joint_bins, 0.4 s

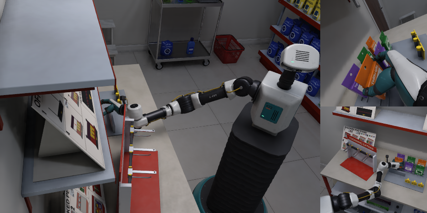R joints 26 50 53 -25 -58 157, 442 -822 128, 65 -65 -39, -71 -70 0, 80, tips 15 -3 124, 24 92 125, 6 93 125, -10 40 58, -21 39 53. Torso joints 316. Base. Camera 1358 29 1226, -68 -35 -65, -53 84 10

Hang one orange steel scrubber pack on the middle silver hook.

124 138 148 143 113 117 175 128 128 128 128 128 128 128 128 128 128 128 127 128 129 127 128 128 128 128
